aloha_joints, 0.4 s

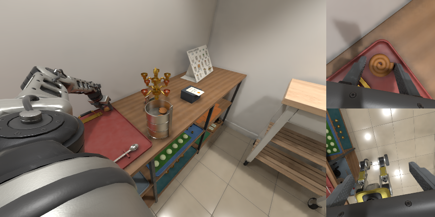R joints 152 34 -119 94 -41 99 -129, 370 -163 1253, 0 0 -100, 0 -100 0, 110. L joints 69 85 -118 42 -41 37 -22, 280 779 822, 29 23 -93, 63 -77 0, 57. Torso joints 428. Base. Head 45 38. Camera 101 61 1314, 56 56 -62, 71 -71 0
[1.204, 1.485, -2.067, 0.734, -0.712, 0.650, -0.377, 0.52, 2.648, 0.590, -2.073, 1.639, -0.719, 1.722, -2.257, 1.00, 0.428, 0.000, 0.000, 0.000, 0.784, 0.663]

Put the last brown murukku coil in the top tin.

[1.209, 1.491, -2.067, 0.747, -0.725, 0.645, -0.366, 0.52, 2.648, 0.590, -2.073, 1.639, -0.719, 1.722, -2.257, 1.00, 0.428, 0.000, 0.000, 0.000, 0.783, 0.663]
